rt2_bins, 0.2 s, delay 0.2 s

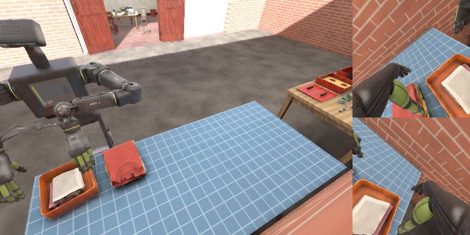R 496 -167 1012, -5 0 -100, 100 -3 -5, 96, tips 16 -12 123, 21 103 125, 4 105 125, -13 103 122, -28 102 104. L 490 44 1004, -5 1 -100, -100 3 5, 96, tips 15 11 123, 21 -106 124, 4 -104 125, -12 -103 122, -27 -101 104. Base. Camera 1026 204 1607, -64 36 -68, 49 87 0

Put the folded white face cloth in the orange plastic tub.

0 121 122 141 128 125 128 0 128 128 128 128 128 128 128 128 128 128 128 128 128 128 128 120 134 142 129 126 128 0 128 128 128 128 128 128 128 128 128 128 127 128 128 128 128 128 128 128
